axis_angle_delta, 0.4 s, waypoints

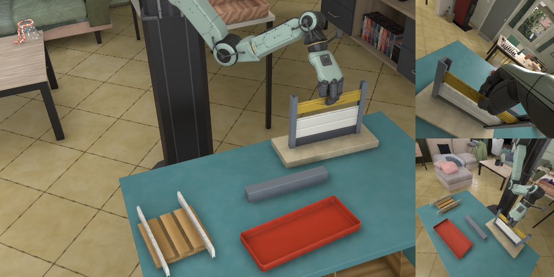R 452 542 1009, 0 0 -100, 97 23 0, 4, tips 20 43 148, 31 66 150, 8 66 150, -13 49 73. Camera 1800 155 1900, -80 -2 -61, 3 100 -7

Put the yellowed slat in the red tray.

position: 0.0 0.0 6.1; rotation: -0.91 0.42 0.01 0.1; gripper: 0.0; thumb: 0.2 2.1 -0.8; index: -0.2 -1.0 -0.4; middle: -0.1 -1.0 -0.5; ring: 0.0 0.2 -0.4
